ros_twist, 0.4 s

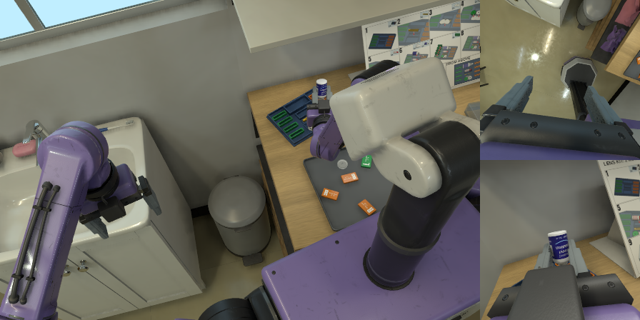R 661 -256 928, 89 -45 -3, -45 -89 0, 31. L 340 341 1205, 0 0 -100, 0 -100 0, 94. Base. Camera -71 197 1827, 56 -12 -82, -39 -91 -14

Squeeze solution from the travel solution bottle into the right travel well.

right_twist: {linear: {x: 0.000, y: 0.000, z: 0.000}, angular: {x: 0.00, y: 0.00, z: 0.00}}
right_gripper: {position: 0.001}
left_twist: {linear: {x: 0.000, y: 0.000, z: 0.000}, angular: {x: 0.00, y: 0.00, z: 0.00}}
left_gripper: {position: 0.094}
cmd_vel: {linear: {x: 0.000, y: 0.000}, angular: {z: 0.000}}
